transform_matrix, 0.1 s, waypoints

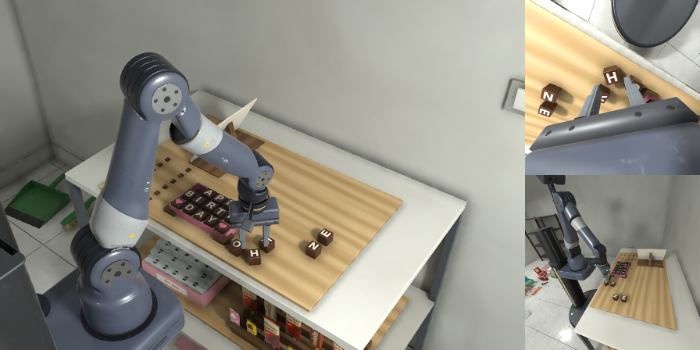R 388 -119 74, 1 1 -100, -70 71 0, 43. Base. Camera -393 -717 1085, 62 46 -63, 59 -81 0
matrix: -0.709 -0.705 0.009 0.388 -0.705 0.709 0.009 -0.119 -0.013 0.000 -1.000 0.074; gripper: 0.043
base: 0.000 0.000 0.000

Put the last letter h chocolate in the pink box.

matrix: -0.713 -0.702 0.006 0.385 -0.702 0.713 0.002 -0.126 -0.006 -0.003 -1.000 0.074
base: 0.000 0.000 -0.001
